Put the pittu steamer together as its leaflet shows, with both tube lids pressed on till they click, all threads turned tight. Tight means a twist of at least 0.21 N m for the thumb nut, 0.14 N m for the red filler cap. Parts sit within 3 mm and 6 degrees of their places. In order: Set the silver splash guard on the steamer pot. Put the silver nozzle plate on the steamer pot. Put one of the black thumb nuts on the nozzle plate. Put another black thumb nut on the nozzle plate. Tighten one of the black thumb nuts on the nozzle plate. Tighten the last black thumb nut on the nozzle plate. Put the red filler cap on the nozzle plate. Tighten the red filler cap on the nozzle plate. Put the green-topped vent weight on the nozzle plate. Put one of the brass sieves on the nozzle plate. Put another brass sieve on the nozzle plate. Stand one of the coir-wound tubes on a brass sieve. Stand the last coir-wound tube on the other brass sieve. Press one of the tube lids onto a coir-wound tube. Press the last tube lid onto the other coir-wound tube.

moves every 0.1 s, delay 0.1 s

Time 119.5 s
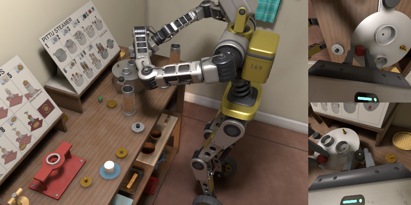C542 R475732599422557475470499595027e575689655 L483733569500600500418500557029e496690499

hold
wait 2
L500500500500514500500
L500500500500529500500
L500500500500542500500
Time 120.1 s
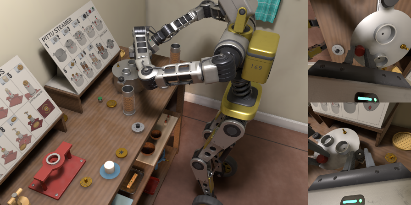C542 R475732599422557475470499595027e575689655 L483733569500600500423500563029e495689499

L500500500500551500500
L500500500500555500500
L500500500500556501500
L500500500500556501500
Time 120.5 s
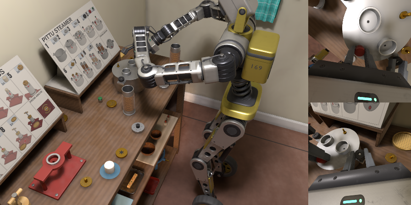C542 R475732599422557475470499595027e575689655 L483734569500600500482500598029e495687498

L500500500500556500500
L500500500500556500500
L500500499500556500500
L500500499500557500500
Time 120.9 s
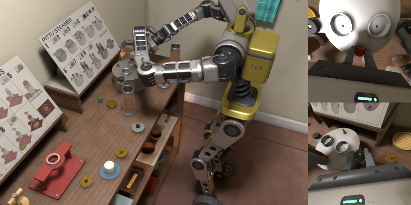C542 R475732599422557475470499595027e575689655 L483734569500600500560500580029e494685498

L500500500500556501500
L500500500500552500500
L500500500500545500500
L500500500500537500500
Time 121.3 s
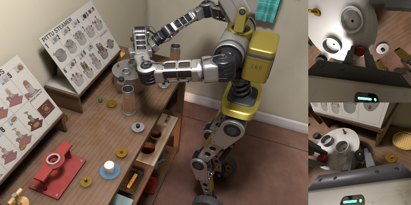C542 R475732599422557476470499595027e575689655 L483734569500600500599500514030e494683498

L500500500500529500500
L500500500500517500500
hold
hold
